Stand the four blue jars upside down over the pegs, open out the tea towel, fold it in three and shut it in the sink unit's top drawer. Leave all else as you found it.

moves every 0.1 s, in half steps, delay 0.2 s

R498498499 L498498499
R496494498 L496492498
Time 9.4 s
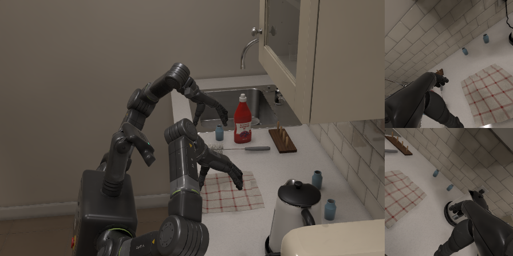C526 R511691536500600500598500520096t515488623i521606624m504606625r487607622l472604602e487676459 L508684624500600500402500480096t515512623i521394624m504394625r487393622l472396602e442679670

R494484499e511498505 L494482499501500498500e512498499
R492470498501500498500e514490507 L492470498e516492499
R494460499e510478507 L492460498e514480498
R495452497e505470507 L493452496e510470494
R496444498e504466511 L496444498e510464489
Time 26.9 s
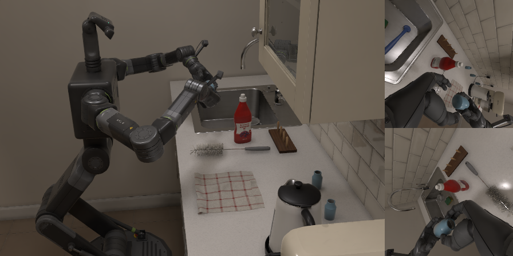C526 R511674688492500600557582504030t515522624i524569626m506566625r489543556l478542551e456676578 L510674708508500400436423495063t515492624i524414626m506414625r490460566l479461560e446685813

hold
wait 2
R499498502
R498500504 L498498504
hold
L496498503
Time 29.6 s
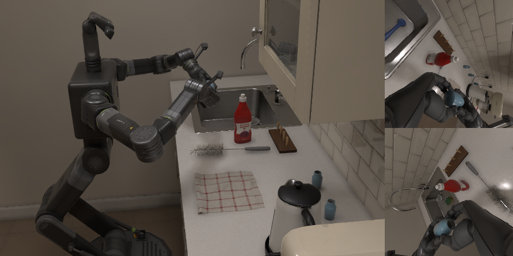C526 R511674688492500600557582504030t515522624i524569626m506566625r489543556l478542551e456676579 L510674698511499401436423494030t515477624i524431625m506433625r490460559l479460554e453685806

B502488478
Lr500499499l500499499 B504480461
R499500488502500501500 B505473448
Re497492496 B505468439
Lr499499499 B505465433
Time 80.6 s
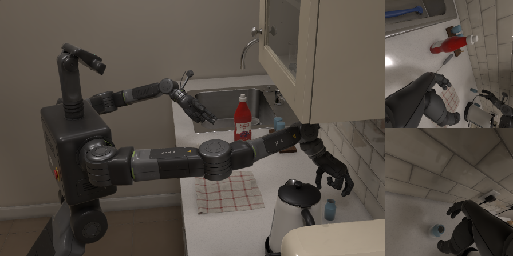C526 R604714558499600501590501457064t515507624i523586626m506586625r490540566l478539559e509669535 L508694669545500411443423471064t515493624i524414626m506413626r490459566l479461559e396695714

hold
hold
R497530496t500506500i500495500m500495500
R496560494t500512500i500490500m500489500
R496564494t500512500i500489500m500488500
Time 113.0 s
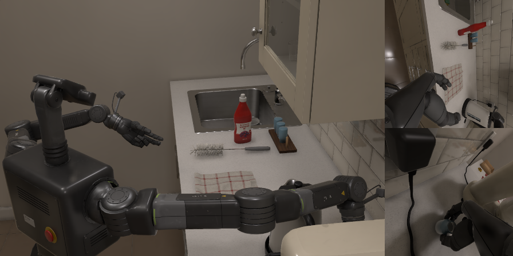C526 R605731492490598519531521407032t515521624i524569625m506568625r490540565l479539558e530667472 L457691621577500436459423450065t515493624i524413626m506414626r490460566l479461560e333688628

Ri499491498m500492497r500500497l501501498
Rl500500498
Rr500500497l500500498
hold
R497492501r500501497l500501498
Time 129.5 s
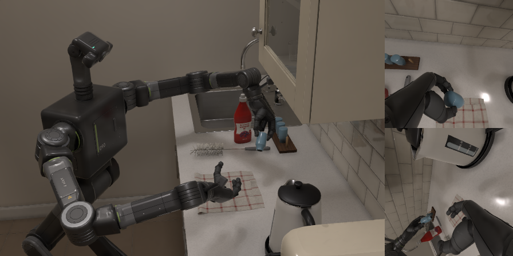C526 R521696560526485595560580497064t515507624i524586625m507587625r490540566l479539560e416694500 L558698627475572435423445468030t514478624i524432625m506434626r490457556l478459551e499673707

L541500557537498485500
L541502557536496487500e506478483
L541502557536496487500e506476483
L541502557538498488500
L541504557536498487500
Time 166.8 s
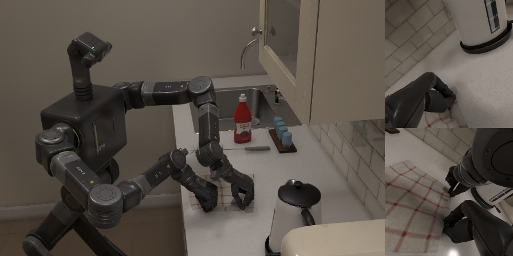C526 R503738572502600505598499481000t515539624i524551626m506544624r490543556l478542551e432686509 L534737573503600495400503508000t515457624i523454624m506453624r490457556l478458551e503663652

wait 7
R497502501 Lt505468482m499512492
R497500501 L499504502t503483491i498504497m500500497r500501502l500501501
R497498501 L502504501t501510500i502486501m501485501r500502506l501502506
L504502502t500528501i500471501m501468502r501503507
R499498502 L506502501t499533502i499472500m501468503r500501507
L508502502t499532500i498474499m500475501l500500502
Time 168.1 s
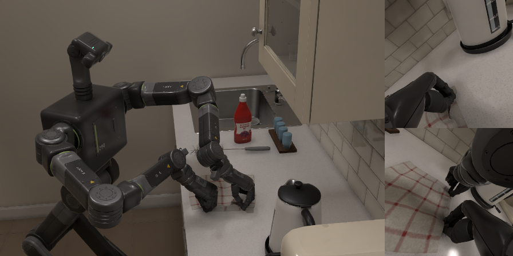C526 R503737572502600505598499481000t515539624i524551626m506544624r490543556l478542551e432686509 L534738572503600495400503508000t516454622i524449625m506452622r490458558l478459553e503663652

L504504502t500523499i498485498m500486500r500500502l500500502
L504504502t500517499i500497500r500500502
L504504502t500505500r500500501l500501502
L504504502t501482500i500509501m500508500r500500499l501500500
L504502502t502466496i499515499m499516498r500500497l500500497
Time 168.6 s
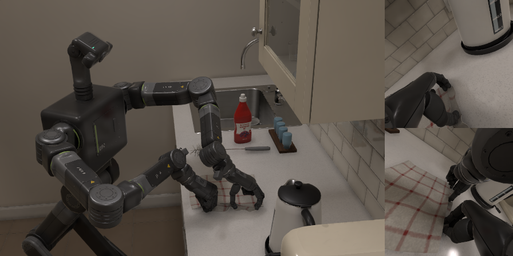C526 R503737572502600505598499482000t515539624i524551626m506544624r490543556l478542551e432686509 L537737572503600495400503508060t515491623i523416624m506417624r490460565l479460558e503663652

L506504501t503459491i499517497m499519496l501500497
L506502501500500500500t502471491i499515497m500515496r500500497l501500498
L506498501t500491498i500508499m500508499r500500497l501499498
L508498502t499505504i501502501m500502502l500500498
L506498501t499510506r500500497l500500498
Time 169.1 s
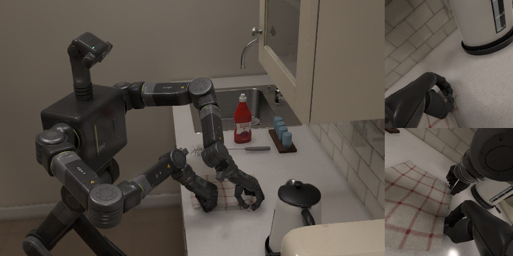C526 R503737572502600505598499482000t515539624i524551626m506544624r490543556l478542551e432686509 L538738572502600495400503508004t517455617i522436623m506435621r490460563l479461556e503664651

R497498501 L506498501t499508504i501499501m500499502r500500497l500500498
L504496500t499506503i500499501l500499498
L503478499t499505502m500500502r500499499
L504456497497498501500t499504502r500498500l500499500
L509442496490498502500t499509501i501496501m501497501r500499506l500500505e499470511
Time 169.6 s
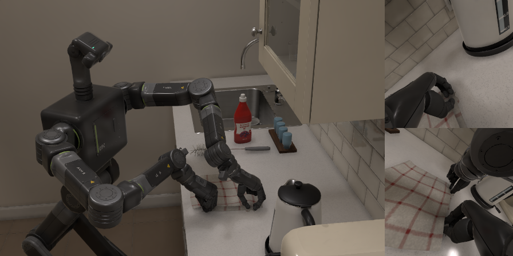C526 R503737572502600505598499482000t515539624i524551626m506544624r490543556l478542551e432686508 L541738572502600495400503508009t516462622i523438624m506437623r490460559l479460553e503664651

L513442491484498501500t500514501i501491501m501491501r500501506l500501504
L512452490485498499500t500517501i500486501m500486501l500501503
L510468494488498501500t500513500i500488500m500488500r500500502l500500502
L505482496r500500502l500500502
L501490498
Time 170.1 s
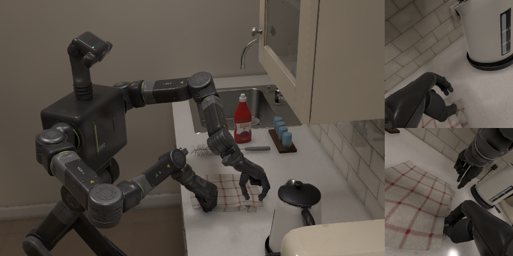C526 R503737572502600505598499482000t515539624i524551626m506544624r490543556l478542551e432686508 L543725570502599486400503506033t515477624i524429626m507429626r490460564l478460556e503659654

L500494500498500499500
L499498502l501501501
hold
hold
hold
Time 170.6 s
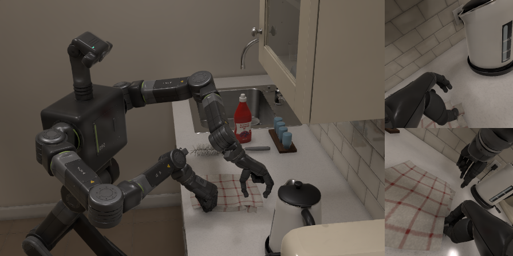C526 R503737572502600505598499482000t515539624i524551626m506544624r490543556l478542551e432686508 L544723569502598483400503506048t515484624i524422625m506422625r490460566l478460559e503658655

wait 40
L486508502507508499500t500495500i500505500m500505500
L475522501513514497500
L466530501515518497500i500505500m500505500
L463536502517520497500t500501500i499500500m499500500
L472538502513516497500t501492499i499504499m500504499r500500499l500500499
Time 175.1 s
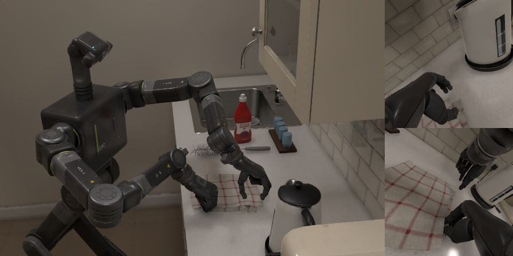C526 R503737572502600505598499482000t515539624i524551626m506544624r490543556l478542551e432686509 L542725569502599487401503511041t515481624i524425625m506425625r491460566l479461559e503659654

L484540501507510499500t500499500i500502500m500502500r499500500l500500501e499514488
L493538501t500494500i500503500m500503500l500500501
L496530503t501483496i500509499m500509498r500499498l500500498
L497514501501500498500t500497500i500501500m500502500r500499500l500500499
Lt500505501i501498501m500497501l500500501
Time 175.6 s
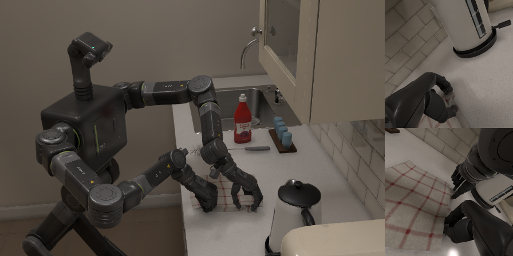C526 R503737572502600505598499482000t515539624i524551626m506544624r490543556l478542551e432686508 L536736569502600497403503523033t515477624i523429625m506429625r490460566l479461560e503662652

L501504503500500500500t499511502r500500501
L499504502t499510502l500500501
Lt499510502i500499500
hold
Lt500508501
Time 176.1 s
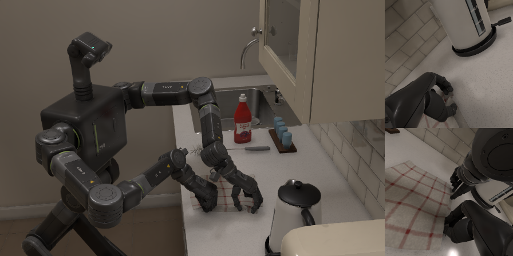C526 R503737572502600505598499482000t515539624i524551626m506544624r490543556l478542551e432686508 L536737569503600497403503523030t515474624i524429626m506429625r490459566l478461560e503663651

hold
Lt500500501i500504500m500503500
L494506504t500495500i500506500m500505500
L491506504t500494500i500506500m500505500
L491508504t500494500i500507500m500505500
L491506504t500495500i500506500m500505500
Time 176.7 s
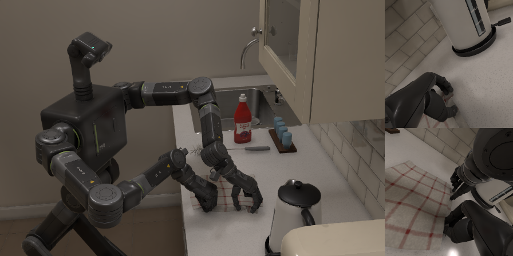C526 R503737572502600505598499482000t515539624i524551626m506544624r490543556l478542551e432686508 L536737569502600497403503523030t515477625i524432626m506431625r490459566l478461560e503663651

L491506504t501495500i500507500m500505500
L491506504t501495500i500507500m500505500
L490506506t501495500i500507500m500506500
L490506506t500496500i500507500m500506500
L491506504t500496500i500507499m500506500
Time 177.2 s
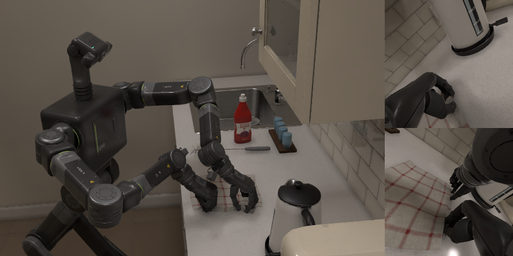C526 R503737572502600505598499482000t515539624i524551626m506544624r490543556l478542551e432686508 L534737570502600497403503523013t515468624i524442626m506439626r490459566l478461560e503663652

L491506504t500496500i499508498m500506500
Lt500496500m500506499
Lt500496500m500506500
Lt500495500m500501499
Lt500495500
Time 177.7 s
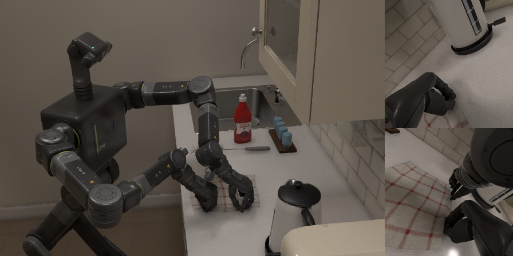C526 R503737572502600505598499482000t515539624i524551626m506544624r490543556l478542551e432686508 L532737570503600497403503523000t515462624i524451625m506447626r490459566l478461560e503663652

Lt500493499m500499499
Lt501491497i499504499m500506498
Lt503478490i496510495m499513494r500500498l501500498
Lt505467482i494516492m498519490r500500497
Lt505464480i494517491m498519489l501500497
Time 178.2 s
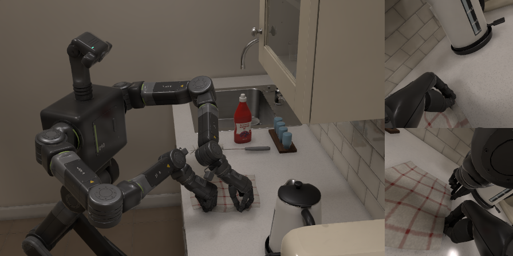C526 R503737572502600505598499482000t515539624i524551626m506544624r490543556l478542551e432686508 L532737570503600497403503523000t515459625i524452625m507446626r490459566l478461560e503663652

Lr500500497
Lr500500497l501500497
Lt506466481
Lr500500497l500500498
R498494504 L499500506500498500500l500500498
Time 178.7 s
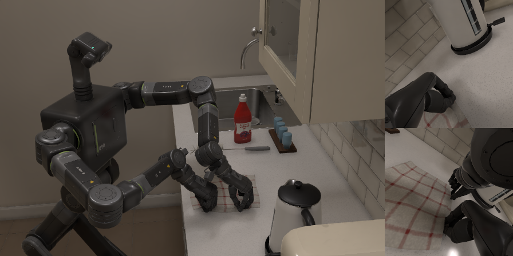C526 R503737571502600505598499482000t515539624i524551626m506544624r490543556l478542551e432686508 L532737570503600497403503523000t513457624i523455624m505447625r490460561l479461555e503663652

R498470513502496501500 L497474519497492501500r500499497l500500498
R497440523504492500500 L497442532495484502500l500499498e502462530
R497416532506492501500 L496414543492478503500e499446542
R495404536506490501500e515452505 L494402551491474504500r499499498l500499499e498444548
R495404540508490502500e517450511 L495400554491474504500l500499499e494450551
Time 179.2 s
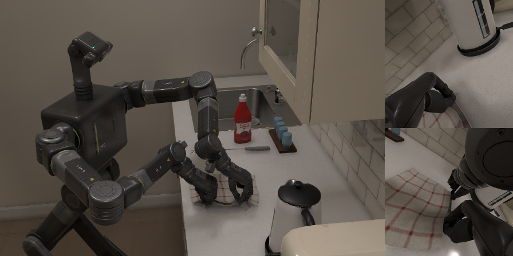C526 R503729575501600507599500485000t516540624i525551626m506544624r490543556l478542551e433683509 L532729574502600494401503515000t513457624i523455624m505447625r490459558l479460552e503659656

R496400543509492500500 L497398555492476503500r500499499e491446554
R495406549508494502500 L495404558496480503500r500498499l500499499
R497408555507494499500 L496404561499482502500
R496408561507496499500 L496406565500484500500
R496410565507498499500 L496408570501488498500
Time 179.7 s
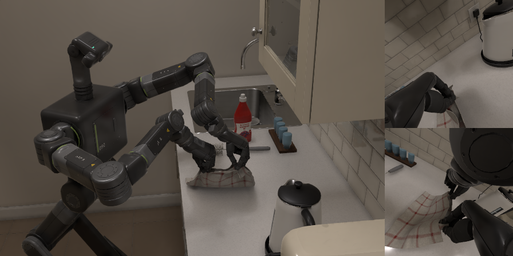C526 R502703586500599515600501493000t516540624i525551626m506544624r490543556l478542551e438670512 L531703589502599488400501494000t513457624i523455624m505447625r490457556l478459551e502645670

R497412568508500497500 L496410570503490499500e475458557
R496414570508500497500 L496412570504490500500
R496414570508500497500e526444556 L496412570504492500500
R496412570508500497500 L496410570504492497500
R496412570508502497500 L496412570504490497500
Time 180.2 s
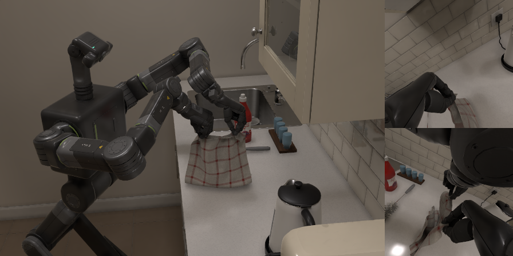C526 R502680605501598521600500494000t516540624i525551626m506544624r490543556l478542551e446658524 L530680607504599489402502483000t513457624i523455624m505447625r490457556l478458551e496634686

R494414569508502497500 L496412570504490500500m499519489
R495414567508500497500 L496414570504492500500e470476541
R495414567508500497500 L495414567504492497500e468474537
R494418569506500496500e495436567 L492418568504492497500
R492426568505500498500m498486490e477420562 L494422569505494498500
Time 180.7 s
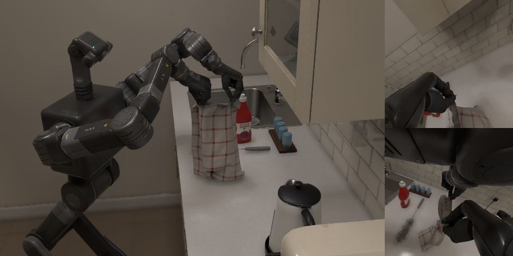C526 R501656624503596528600499493000t516540624i525551626m506544624r490543556l478542551e451643541 L530656627506600492403504475000t514457624i523454624m506447626r490457556l478458551e488628699

R492434565507500499500e466416559 L493430566
R492436563507500499500e460422561 L492436563504498500500
R492438563507500499500e458428569 L492440563504498500500
R492442565505500498500e457438575 L492442565
R492448559505500498500e461452572 L492448559504500500500
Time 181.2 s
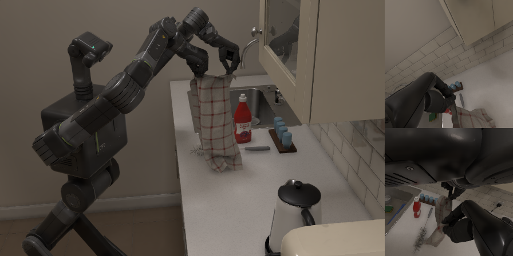C526 R500638643503594533600499493000t516540624i525552626m506544624r490543556l478542551e445623558 L529637646507600496404506471000t514457624i523454624m506447626r490457556l478458551e481624708

R493456548505500498500e466466561 L493456548
R495482509e488488519 L497484510
R500512469500500500500 L500512469
R507530443498500499500 L505532442500500500500
R506542436497500501500 L506542436498500499500
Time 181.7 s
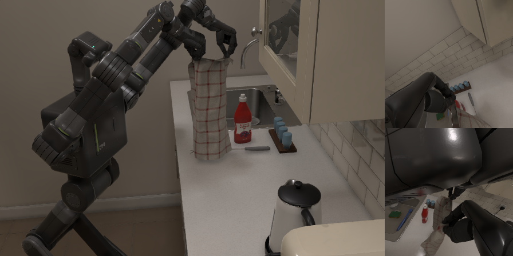C526 R499629654504593536600498493000t516540624i525552626m506544624r490543556l478542551e436612572 L528629657507600498404506471000t514457624i523454624m506447626r490457556l478458551e477623713

R506556431495500502500 L507558434497502501500
R506568431495500502500 L506568431495504502500
R505576428495500502500e503522428 L503574428e525512472
R503578423495500502500 L503576423496502500500e525510468
R502576420495500502500 L502576420495504502500e528512463
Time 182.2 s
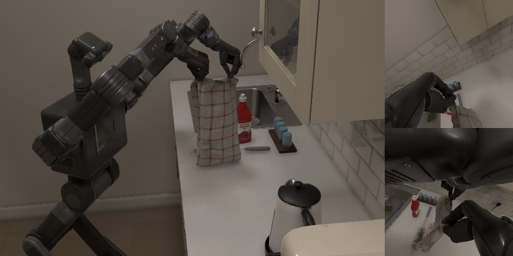C526 R501644636503594533600499493000t516540624i525552626m506544624r490543556l478542551e438616555 L530644639506600495404505473000t514457624i523454624m506447626r490457556l478458551e483625706

R502578420495500502500 L502578420495504502500e530518459
R503576423493498501500 L503578423495504502500e530518455
R505576424493498501500 L504578426495504502500e529520452
R503576423495500502500 L505578424495504502500
R503578423494500504500 L503578423496504500500
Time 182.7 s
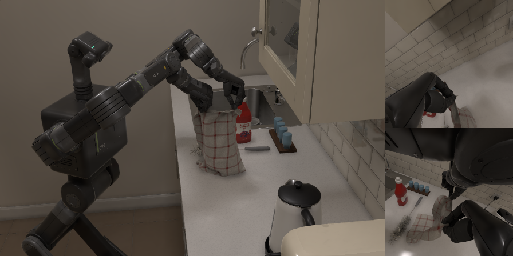C526 R503665615502596527600500494000t516540624i525552626m506544624r490543556l478542551e437624536 L531666618504599491403502476000t514457624i523454624m506447626r490457556l478458551e490628695

R503578423492500503500 L501576422496504500500
R503578423493500501500 L503576423496504500500
R503576423495500502500e482540452 L503576423495502502500e519530436
R502576425495498502500e480540456 L502576425495502502500e516532434
R502578425493500501500e482542457 L502576425496504500500e512538432
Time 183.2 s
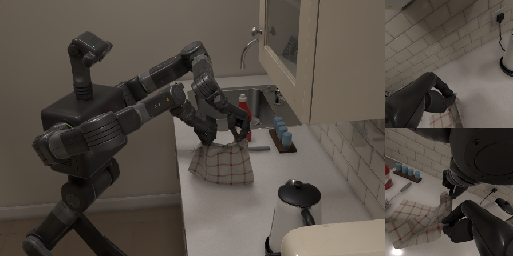C526 R504687594500598522600501494000t517540624i525552626m506544624r490543556l478542551e434636521 L533687597503599487402500479000t514457624i523454624m506447626r490457556l478458551e498636678

R504576426493500501500e481544461 L504576426496506498500e510542431
R505574424493500501500e480542465 L505576424498510499500e508546428
R503576423493500501500e479542467 L505576424503512499500e502550425
R503576423491500500500e480540469 L504574421505516498500e494552419
R505574424489500499500e481540475 L504574421508518497500e489552416
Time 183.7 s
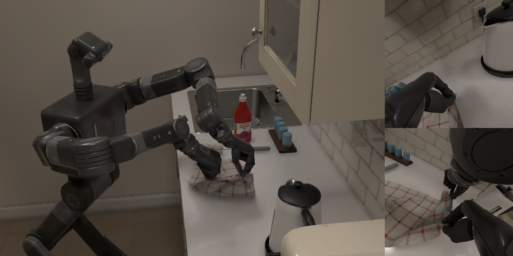C526 R506709573499599516600502494000t517540624i525552626m506544624r490543556l478542551e429647510 L535709575501599485401499485000t514457624i523454624m506447626r490457556l478458551e501646659

R504572426489500499500e482538478 L505574424508518497500e479556418
R505570428490500497500e483536480 L504570426508518497500e475564420
R504562439492500498500 L503558437506516496500e475566434
R502550452494500499500 L503548450505514498500e477570448
R500536469495502497500 L503536468502508496500e482558464
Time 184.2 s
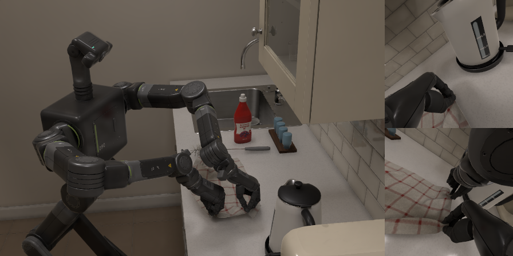C526 R507730552499600508600501495000t517540624i525552626m506544624r490543556l478542551e424657503 L536729554500600493400500501000t514457624i523454624m506447626r490457556l478458551e497661637

R500526482496502494500 L500528482501502494500e485544477
R499512493 L501510494e492526489
L500502500
hold
hold
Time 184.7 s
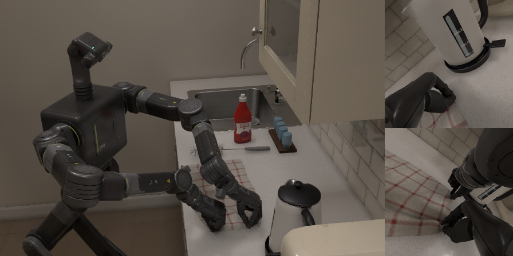C526 R508737545502600505600498494000t517540624i525552626m506544624r490543556l478542551e422663500 L537737547503600495400503506000t514457624i523454624m506447626r490457556l478458551e493674628

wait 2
R499502502t503529485i494483492m499490493r500500501l500500501 L498502504t505472485i496512494m498515491r500501501l500500501
R499504502t500508495i498500498m500508499r500498503l501499503 L501504503t502494496i500495500m500499497r500502503l501502502
R495502502t498483501i500521501m501530504r500498506l501498507 L505504503t501518501i503474503m500481500r500501505l501502505e497514501
R489502504t497473501i498522500m501534503r500498508l500498504 L508502502t500528502i501470501m499475500r500502506l501502507e497520501
R487502503t498470502i499521499m500529501l500499502 L510500503t500533501i500476500m499476500r500501504e497518501
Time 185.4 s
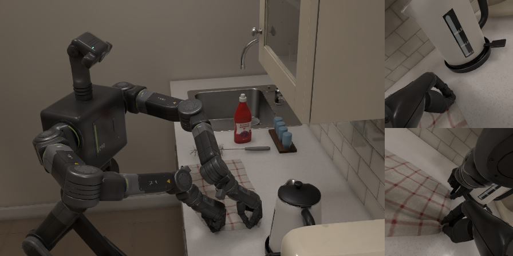C526 R508737545502600505600498494000t517541623i527552626m505544623r490542557l478541552e422663500 L537737547503600495400503506000t515457623i523452625m508447625r490458557l478459552e493675628

R487502503t500483500i497520497m500517499r500500504l500500502 L510502503t500527499i499484498m499485500r500500502e496514498
R487502503t500490499i498510498m500506499 L508504502t500520498i499495499m500496500r500500502l500500502e496514500
R487502503t500494500i500502500m500499500 L508502502t500513499i500498500m500501501r500500502e496514498
R486502502t500496500l500500502 L508502502t500495501i500504500m500502500r500501503e496512498
R486502502500500500500t500502500i501499501m500500501 L508502502t501476500i499510500m500506499r500500499l500499498e496512495
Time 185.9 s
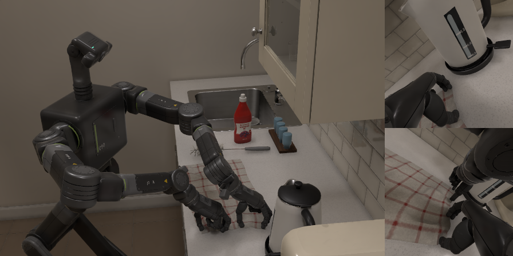C526 R506737545502600505600498494053t515514624i523582624m506582625r490540565l478539558e420663500 L540737547503600495400503505056t515490623i524420625m506419625r490459563l479461559e492679627

R486502502t501512500i500498501m500498500r500500499l501500500 L510502503t502462495i499515498m500511497r500500497l501500497e496512495
R487502503t501518499i499494500m500495499r500500497l501500497 L513502502t503461490i499516497m500514496l501499497e493510496
R489502504t501519497i499492499m500492498 L513500502t502477493i499512497m500512497r500500497l501499498
R487502503t500512498m500494499r500500497 L511498501t500496500i500505500m500506500r500500497l501499498
R487500503t500504500i500496500r500500497l501501498 L510498503498500499500t499509505i500500501m500501502l500500498
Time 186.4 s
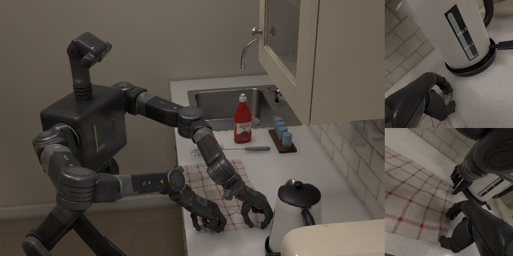C526 R502737545502600505600498494043t516521624i524578625m506578625r490540565l479539558e418663498 L542738547502600495400503506012t516461620i523435623m506431622r490460562l479461557e491682626

R486500502t500497502i500499501l501501498 L508496502t499511506i501499502r500500497l500500498
R487500504m500500501r500500497l500500498 L510496503t499508504m500499502l500500498
R487496504i500498500m500500501r500501498l500500498 L508494502t499506502r500499498l500499498
R491474504t499497501m500499501l500500499 L505472503
R497446505r500501501l500500501 L501446507t499503501r499499501l500500501
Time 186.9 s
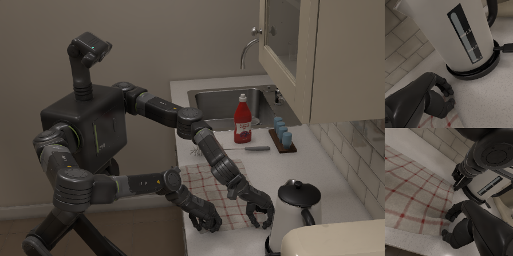C526 R500738545503600505600498494028t516530623i523575626m506573624r490540560l479540554e416664497 L545738547503600495400503506009t516462622i523439624m506436623r490459558l479460554e490682625

R499424520t499492501i501501500m500501500r500499507l500499506e497458505 L499424520502502501500t499508502i500494501m500498501r500501508l501502506
R495418536497502501500t500487500i501507500m500507500e507452513 L496418534504504502500t500513501i500489501m500492501
R496416547495506502500t500488500e519448521 L496416547504506502500t500516501i500484501m500487501l500501504
R495424554495506504500e523452525 L495426554504506502500t500513500i500487500m500488500l500500502
R498424553496506503500e524452528 L496424552504506502500t500508500r500500501
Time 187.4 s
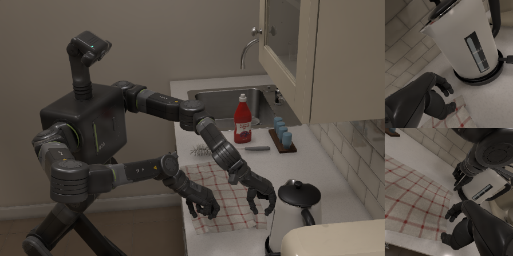C526 R498723549502600504600498493037t515522624i524574625m506574625r490540565l479539558e415656498 L546723550502600496400503507023t515472624i523434625m506433625r490460564l479461557e494674630

R495432549496506503500e523454530 L494432546505506503500
R494446538497504501500 L495444536
R495462527497502501500 L495462527504502502500
R498478517 L498478517
L499490506
